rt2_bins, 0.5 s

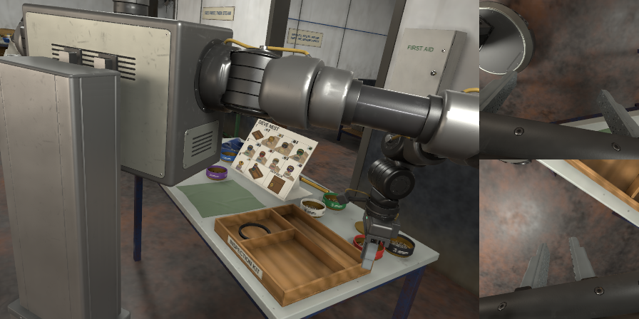R 277 -510 203, 0 1 -100, 98 17 0, 28. L 318 379 204, 0 0 -100, 87 50 0, 110. Base. Camera -479 -485 654, 86 38 -34, 44 -89 12

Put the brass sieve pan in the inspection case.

0 129 129 128 128 128 128 190 127 129 128 128 128 128 0 128 128 165
